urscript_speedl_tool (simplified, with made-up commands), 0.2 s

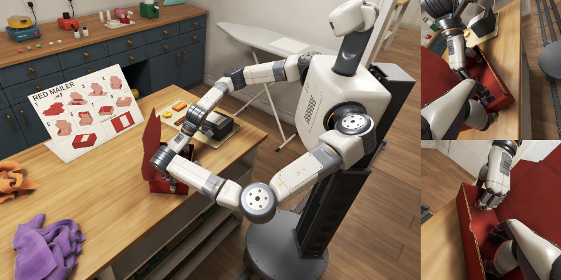R -88 846 870, -1 100 -1, -74 -1 -68, 46, tips 15 17 124, 21 78 125, 4 79 125, -12 80 122, -28 82 110. L -94 832 723, -2 99 -16, -5 -17 -99, 20, tips 15 -33 123, 21 -67 125, 4 -68 125, -12 -66 121, -28 -64 109. Base. Camera 1683, 3 63 77, 100 -5 0

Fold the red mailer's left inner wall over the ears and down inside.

right: speedl(in_tool([0.000, 0.000, 0.000, 0.00, 0.00, 0.00]), a=5)
right: rq_move(126)
right: set_thumb([0.000, -0.005, -0.001])
right: set_index([0.000, 0.000, 0.000])
right: set_middle([0.000, 0.000, 0.000])
right: set_ring([0.000, 0.000, 0.000])
right: set_little([0.000, 0.000, 0.000])
left: speedl(in_tool([0.000, 0.000, 0.000, 0.00, 0.00, 0.00]), a=5)
left: rq_move(248)
left: set_thumb([0.005, -0.010, -0.005])
left: set_index([0.000, 0.000, 0.000])
left: set_middle([0.000, 0.006, -0.001])
left: set_ring([0.000, 0.000, 0.000])
left: set_little([0.000, 0.000, 0.000])
set_base([0.000, 0.000, 0.00])
